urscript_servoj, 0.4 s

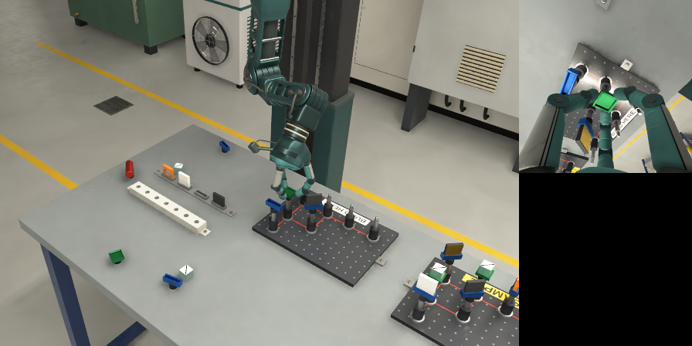R joints -66 -16 126 -36 -90 -120, 230 179 951, 0 0 -100, -100 0 0, 30, tips 0 -21 152, 20 12 152, -22 13 152. Torso joints 832. Base. Camera 1097 783 1768, -63 -51 -59, -64 77 2
servoj([-1.1514, -0.2877, 2.1911, -0.6260, -1.5737, -2.0951])
rq_move(204)
set_thumb([0.000, -0.021, 0.152])
set_index([0.020, 0.012, 0.152])
set_middle([-0.022, 0.013, 0.152])
set_torso([0.832])
set_base([0.000, 0.000, 0.0000])

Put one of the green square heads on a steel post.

servoj([-1.1522, -0.2913, 2.1718, -0.6265, -1.5547, -2.0816])
rq_move(228)
set_thumb([0.000, -0.020, 0.152])
set_index([0.019, 0.011, 0.151])
set_middle([-0.021, 0.012, 0.151])
